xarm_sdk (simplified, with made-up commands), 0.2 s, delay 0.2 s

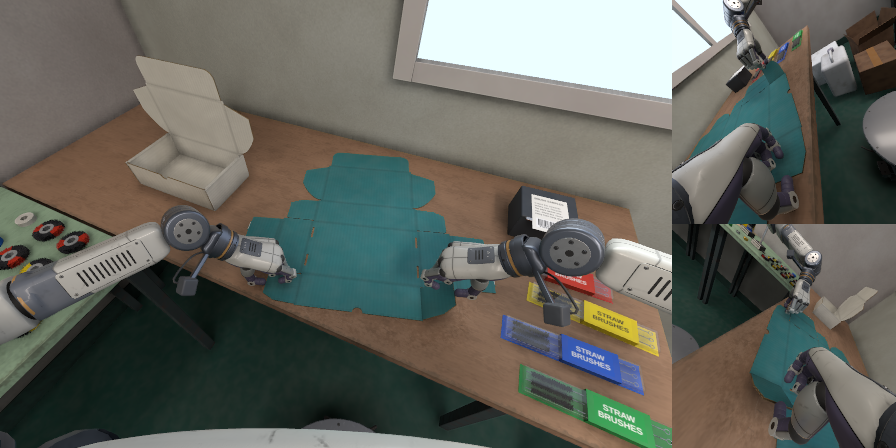R 393 -195 49, 3 9 -99, 24 96 10, 17, tips 17 23 107, 17 67 108, 6 43 74, -10 40 67, -21 39 60. L 420 154 -2, 2 -9 -100, -9 99 -10, 15, tips 17 -25 107, 17 -67 107, 6 -43 74, -10 -40 66, -21 -39 60. Base. Head 3 50. Camera 124 2 565, 64 3 -77, 5 -100 0
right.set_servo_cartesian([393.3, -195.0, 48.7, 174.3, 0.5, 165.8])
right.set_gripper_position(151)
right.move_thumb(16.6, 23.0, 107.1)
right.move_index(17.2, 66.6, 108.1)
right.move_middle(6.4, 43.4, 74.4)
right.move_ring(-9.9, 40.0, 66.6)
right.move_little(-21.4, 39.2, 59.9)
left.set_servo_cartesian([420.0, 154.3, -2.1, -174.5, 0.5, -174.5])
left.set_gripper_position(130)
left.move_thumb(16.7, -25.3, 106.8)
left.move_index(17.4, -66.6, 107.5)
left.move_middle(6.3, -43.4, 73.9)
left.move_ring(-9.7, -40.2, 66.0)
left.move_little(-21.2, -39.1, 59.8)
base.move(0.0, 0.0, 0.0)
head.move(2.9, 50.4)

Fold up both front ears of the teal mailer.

right.set_servo_cartesian([398.2, -125.0, 51.7, 174.0, 0.2, 165.8])
right.set_gripper_position(74)
right.move_thumb(18.6, 31.5, 103.2)
right.move_index(17.1, 66.2, 108.1)
right.move_middle(6.3, 43.5, 74.5)
right.move_ring(-10.0, 40.0, 66.6)
right.move_little(-21.1, 39.2, 60.0)
left.set_servo_cartesian([418.9, 151.2, -6.0, -174.0, 0.1, -174.4])
left.set_gripper_position(94)
left.move_thumb(18.5, -29.7, 105.5)
left.move_index(16.8, -66.2, 107.6)
left.move_middle(6.3, -43.4, 74.1)
left.move_little(-20.6, -39.3, 59.8)
base.move(-0.1, 0.1, 0.1)
head.move(3.1, 50.4)
